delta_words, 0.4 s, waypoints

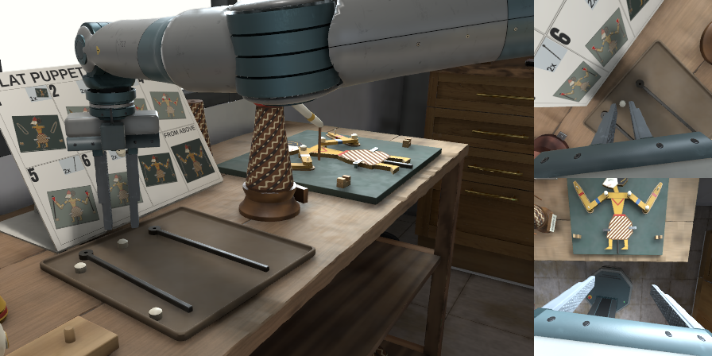R 398 79 1134, 0 100 0, 65 0 76, 128. L -226 314 761, -1 100 0, 97 1 22, 28. Base. Camera 365, 0 31 95, 100 0 0

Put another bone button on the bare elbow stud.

R right 0 L left 2 down 31 near 1 tipaway 0 B500500500
